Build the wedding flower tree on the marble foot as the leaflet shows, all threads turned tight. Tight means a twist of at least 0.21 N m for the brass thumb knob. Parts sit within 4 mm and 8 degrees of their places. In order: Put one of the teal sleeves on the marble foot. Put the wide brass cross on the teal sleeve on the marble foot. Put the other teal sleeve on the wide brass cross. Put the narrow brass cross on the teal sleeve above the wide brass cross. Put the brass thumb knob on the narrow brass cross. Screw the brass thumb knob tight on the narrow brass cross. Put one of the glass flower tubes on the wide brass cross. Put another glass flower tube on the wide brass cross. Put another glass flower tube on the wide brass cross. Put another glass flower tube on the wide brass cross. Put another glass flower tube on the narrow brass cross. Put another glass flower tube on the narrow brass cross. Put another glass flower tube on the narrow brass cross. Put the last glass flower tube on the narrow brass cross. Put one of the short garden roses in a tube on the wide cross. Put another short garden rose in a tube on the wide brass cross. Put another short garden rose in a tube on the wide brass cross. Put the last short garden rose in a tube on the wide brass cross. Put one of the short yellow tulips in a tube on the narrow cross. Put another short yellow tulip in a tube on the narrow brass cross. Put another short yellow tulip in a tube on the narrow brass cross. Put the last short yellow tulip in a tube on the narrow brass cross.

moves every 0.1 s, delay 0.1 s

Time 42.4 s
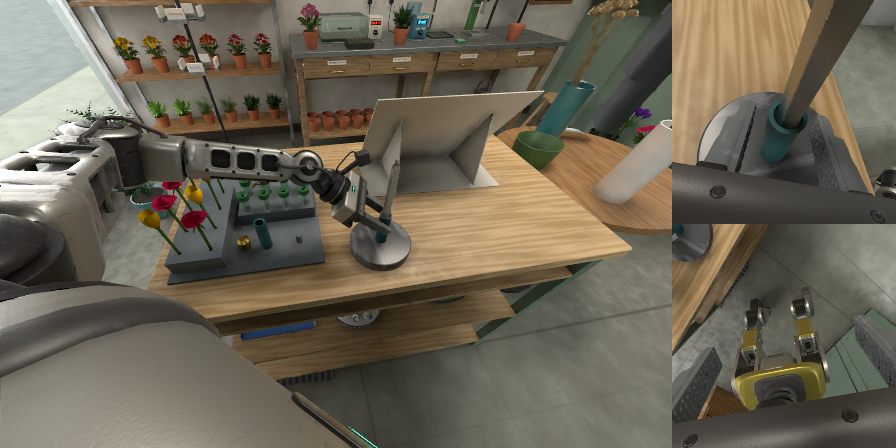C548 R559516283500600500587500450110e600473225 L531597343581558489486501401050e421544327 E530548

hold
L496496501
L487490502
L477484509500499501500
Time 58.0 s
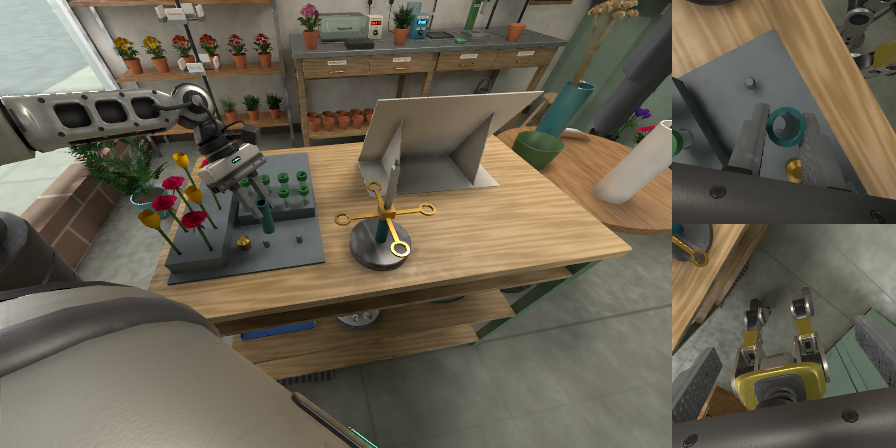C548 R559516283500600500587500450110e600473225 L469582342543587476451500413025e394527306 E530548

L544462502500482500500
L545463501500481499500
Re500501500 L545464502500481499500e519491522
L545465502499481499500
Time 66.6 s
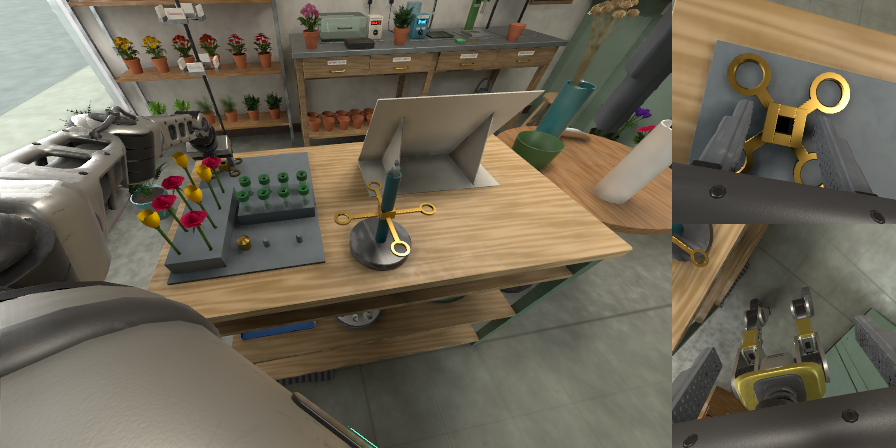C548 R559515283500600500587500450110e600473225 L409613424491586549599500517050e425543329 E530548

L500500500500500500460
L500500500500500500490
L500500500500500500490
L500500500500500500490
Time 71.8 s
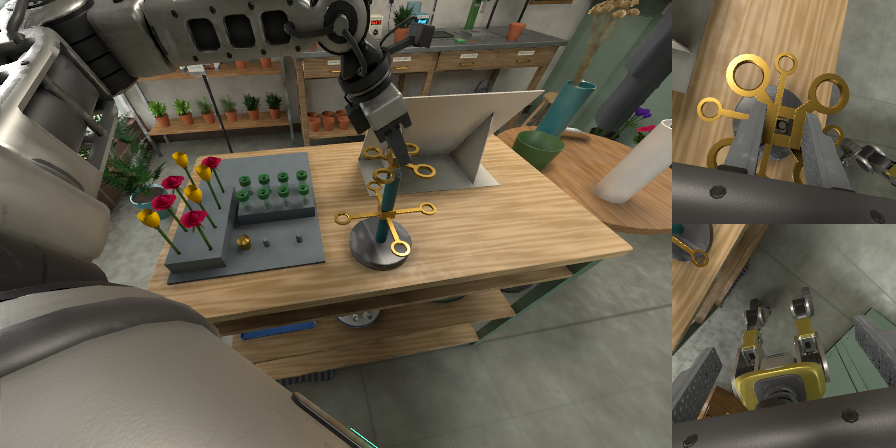C548 R559515283500600500587500450110e600473225 L530556344550586509517501401029e431514332 E530548

L500512500
L500509500
L500505500
hold
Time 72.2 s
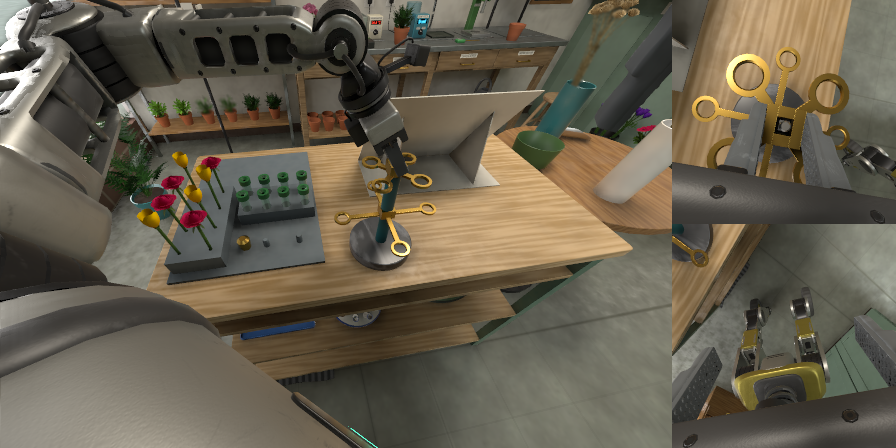C548 R559515283500600500587500450110e600473225 L531561344550586509517501401029e431516333 E530548

hold
hold
L500500500500500500523
hold
hold
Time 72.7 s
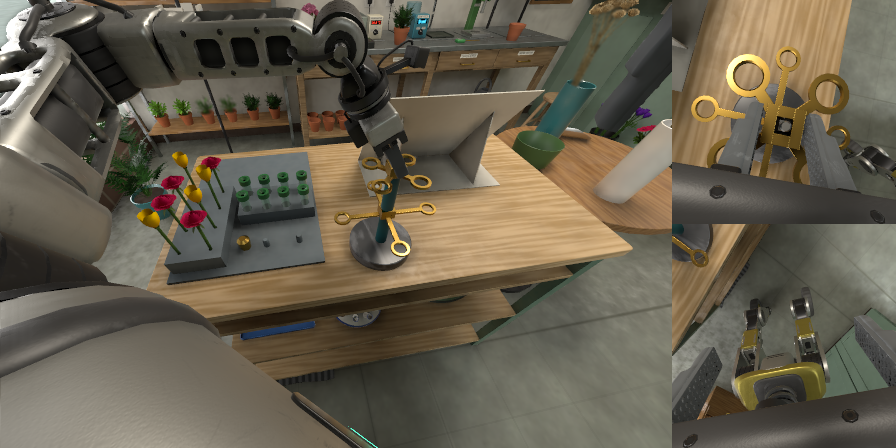C548 R559515283500600500587500450110e600473225 L531561344550586509517501401052e431516333 E530548

hold
L497495499
L492486499
L482480498500501501500
L469479497499502503500
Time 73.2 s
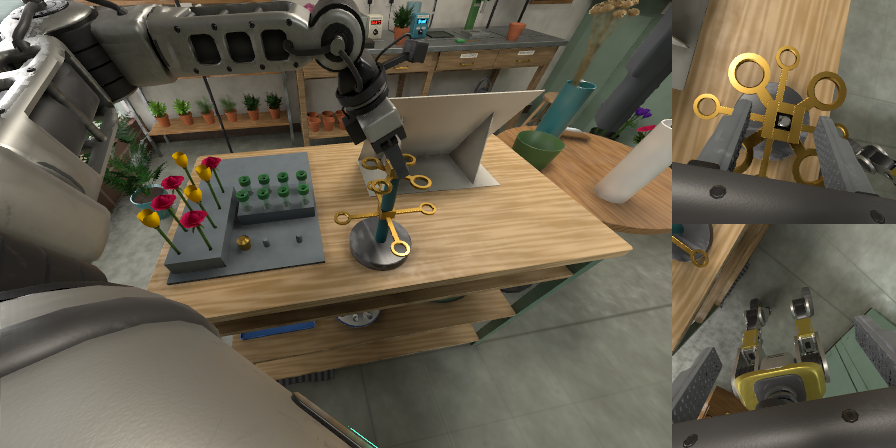C548 R559515283500600500587500450110e600473225 L528557344550586509516501401052e428515331 E530548

L460491496499503505500
L455510497499504507500
L453526498499506509500e469509484
L453532498499506510500
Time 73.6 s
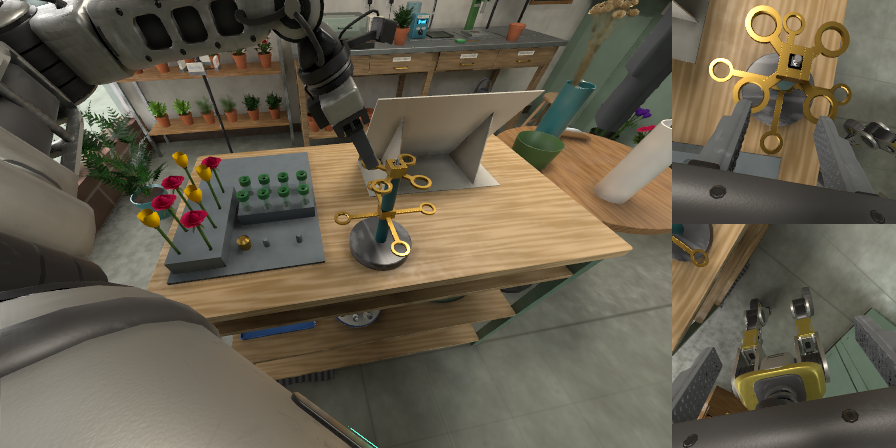C548 R559515283500600500587500450110e600473225 L511556342543590506511501401052e415517325 E530548

L454532498499506510500
L455532499499505510500
L454532499499505509500
L454531499500506509500
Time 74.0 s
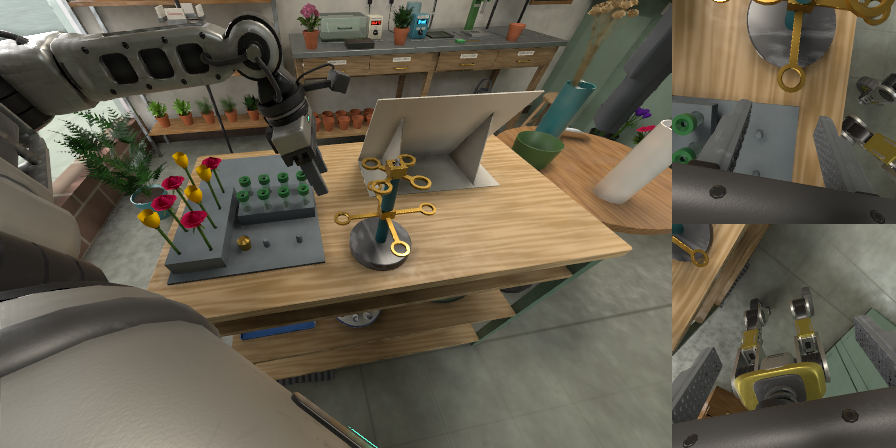C548 R559516283500600500587500450110e600473225 L491570342530595501503501400052e405522318 E530548

L454532499500506510500
L455532499500505510500
L454531499500505510500
L454531499501506509500
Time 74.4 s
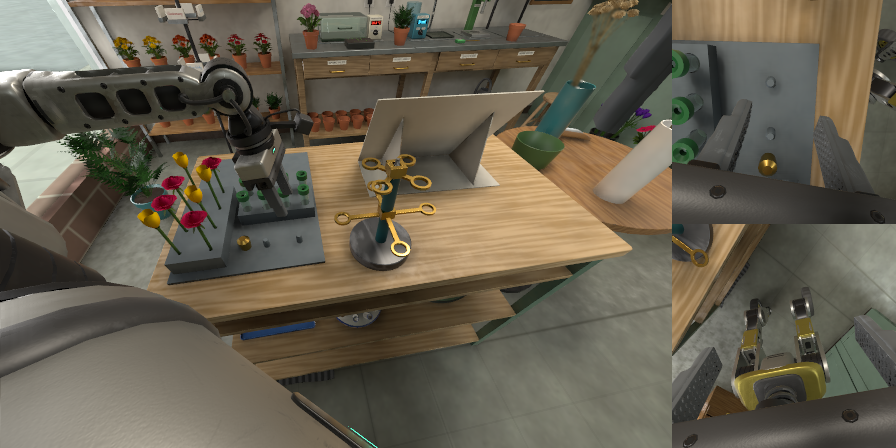C548 R559515283500600500587500450110e600473225 L472584341517599499495500400052e396526309 E530548

L455530500501506509500
L457529500501505509500
L464525500501504508500
L473518500501503506500
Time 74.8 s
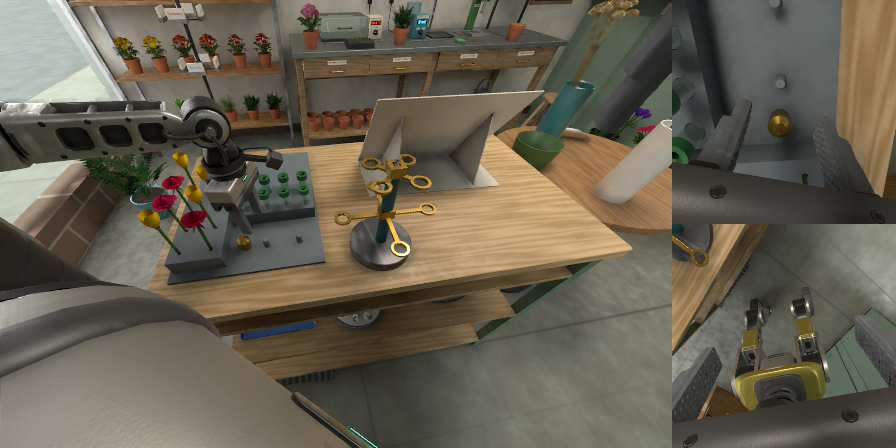C548 R559515283500600500587500450110e600473225 L453597341504600499486500401052e391528301 E530548

L484511500
L493505500
L499501500500500501500
hold
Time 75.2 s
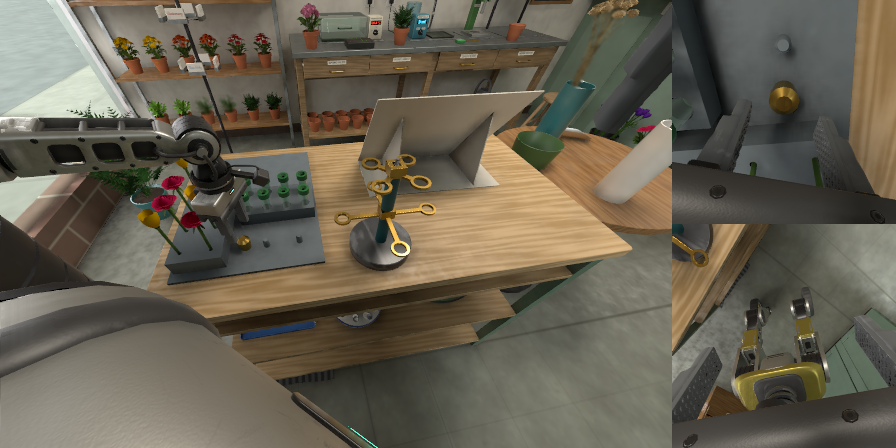C548 R559515283500600500587500450110e600473225 L447601341500600500484500401052e390528300 E530548

hold
L500509500500501500500
L500519500
L499525500500501500500
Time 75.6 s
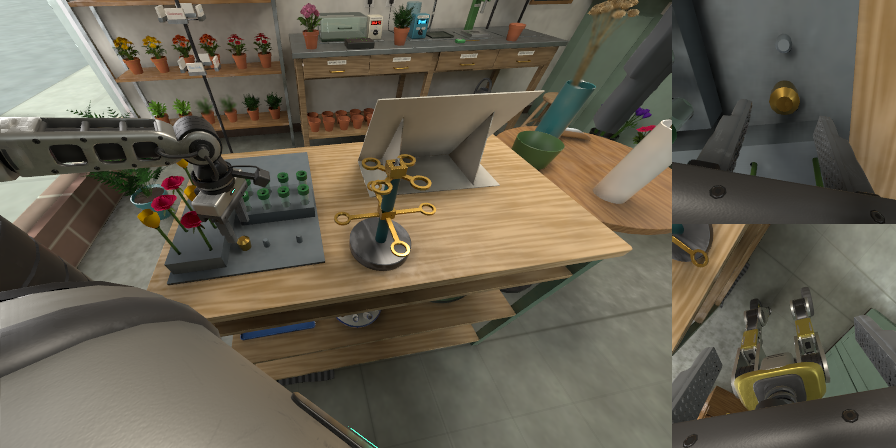C548 R559515283500600500587500450110e600473225 L447602341500600500484500401052e391528300 E530548

L499525500
L500519500
L500511500
L500505500
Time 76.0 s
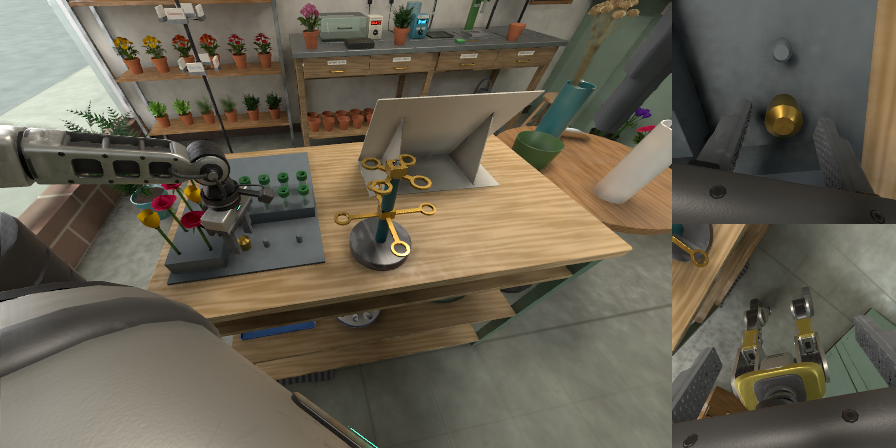C548 R559515283500600500587500450110e600473225 L447612341500600500483500401052e393529303 E530548

hold
hold
L500499500500500500460
L500499500500500500460
